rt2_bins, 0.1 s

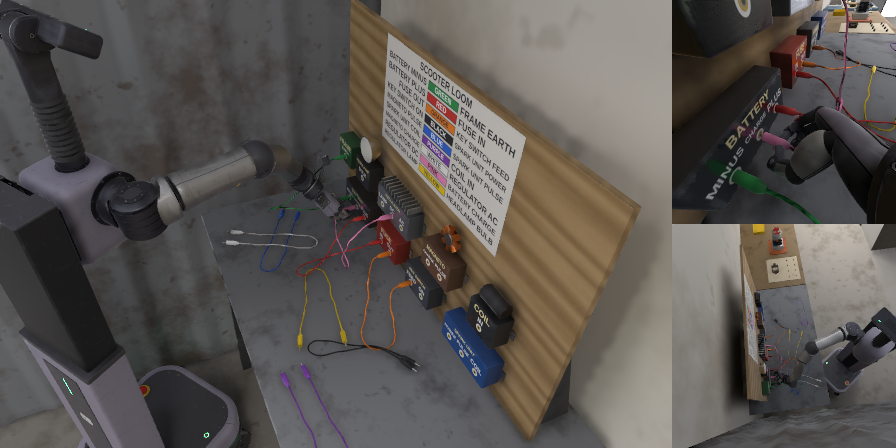R 627 -329 66, 68 -31 -67, -56 -80 -20, 2, tips 15 28 89, 16 47 91, 5 37 61, -8 33 54. Base. Camera -434 -968 1062, 64 41 -65, 54 -84 0

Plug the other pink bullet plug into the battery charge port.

0 130 127 128 128 128 128 255 128 128 128 128 128 128 127 128 127 128 128 127 128 128 128
